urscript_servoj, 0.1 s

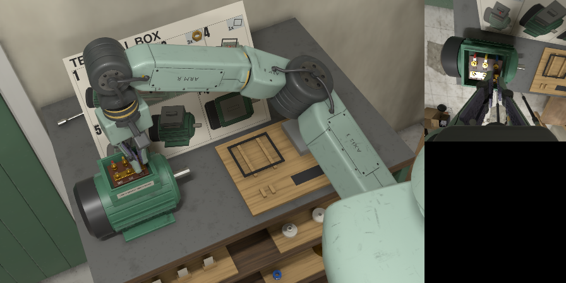R joints -14 112 -70 77 -71 113 -102, 517 440 1052, 0 0 -100, 37 -93 0, 7. Torso joints 582. Base. Camera -112 332 1855, 62 -4 -78, -17 -98 -8
servoj([-0.2471, 1.9516, -1.2176, 1.3518, -1.2430, 1.9761, -1.7868])
rq_move(240)
set_torso([0.582])
set_base([0.000, 0.000, 0.0000])

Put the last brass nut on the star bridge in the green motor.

servoj([-0.2466, 1.9472, -1.2208, 1.3546, -1.2464, 1.9720, -1.7873])
rq_move(241)
set_base([0.000, 0.000, 0.0003])
